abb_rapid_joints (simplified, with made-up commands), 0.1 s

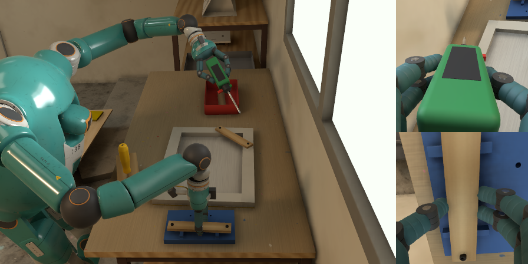R joints 71 54 -47 84 -106 94 131, 549 -258 41, -1 1 -100, 2 100 1, 27, tips 0 -21 145, 12 23 146, -12 22 147. L joints 79 78 -45 96 -69 50 -140, 605 189 295, 47 -67 -57, -88 -30 -38, 35, tips 0 27 144, 12 -26 146, -12 -26 146. Torso joints 448. Base. Camera 623 -1105 870, -7 85 -52, 100 5 -5
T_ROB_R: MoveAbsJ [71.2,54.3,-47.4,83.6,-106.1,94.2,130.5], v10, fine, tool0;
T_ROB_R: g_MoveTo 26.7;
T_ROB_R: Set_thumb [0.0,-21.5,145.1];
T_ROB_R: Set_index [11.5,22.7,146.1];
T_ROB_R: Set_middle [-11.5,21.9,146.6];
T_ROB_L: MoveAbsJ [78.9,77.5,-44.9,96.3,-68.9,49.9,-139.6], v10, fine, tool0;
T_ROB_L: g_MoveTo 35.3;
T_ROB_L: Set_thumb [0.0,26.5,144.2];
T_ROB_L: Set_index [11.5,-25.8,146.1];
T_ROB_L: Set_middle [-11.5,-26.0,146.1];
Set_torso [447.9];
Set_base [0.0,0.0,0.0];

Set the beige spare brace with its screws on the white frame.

T_ROB_R: g_MoveTo 11.6;
T_ROB_R: Set_thumb [0.0,-6.0,139.2];
T_ROB_R: Set_index [11.5,10.0,142.3];
T_ROB_R: Set_middle [-11.5,8.0,141.7];
T_ROB_L: MoveAbsJ [78.9,77.6,-44.8,96.3,-68.9,50.0,-139.6], v30, fine, tool0;
T_ROB_L: g_MoveTo 20.3;
T_ROB_L: Set_thumb [0.0,-6.7,129.8];
T_ROB_L: Set_index [11.5,2.0,135.3];
T_ROB_L: Set_middle [-11.5,1.7,135.3];
Set_base [0.1,0.2,0.0];
